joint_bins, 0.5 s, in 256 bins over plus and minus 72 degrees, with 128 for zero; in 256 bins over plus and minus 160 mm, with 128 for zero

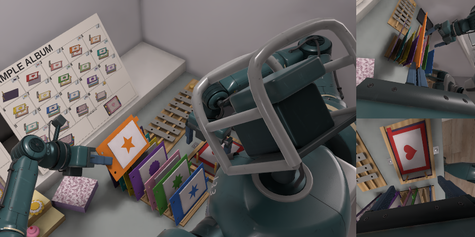R joints 87 60 -97 129 -98 83 -26, 347 -212 98, 2 1 -100, -99 -11 -2, 110. L joints 76 39 -77 87 127 -71 -26, 463 50 183, -25 -75 -61, -82 -16 55, 2. Torso joints 376. Base. Camera -147 456 1037, 48 -53 -70, -74 -67 0

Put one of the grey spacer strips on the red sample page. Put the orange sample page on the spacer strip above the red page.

141 126 144 124 136 129 119 255 127 103 123 108 139 131 145 0 127 128 128 128
